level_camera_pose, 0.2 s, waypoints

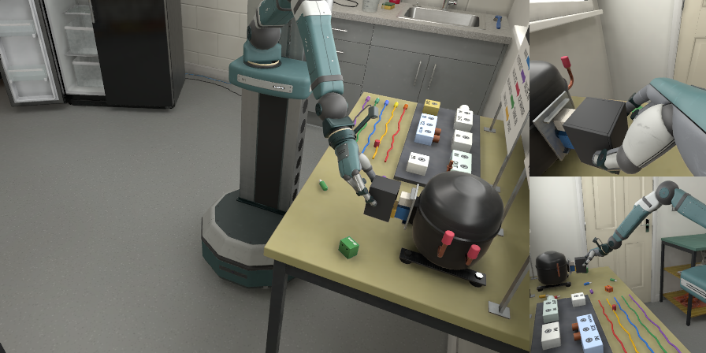R 283 546 744, 66 68 -32, -45 1 -89, 31, tips 16 15 124, 16 77 125, 6 45 62. Base. Camera 643, 3 57 82, 100 -5 0
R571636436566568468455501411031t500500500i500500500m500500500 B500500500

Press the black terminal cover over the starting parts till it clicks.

R574636435567568469457501410016t503530493i503470492m500500501
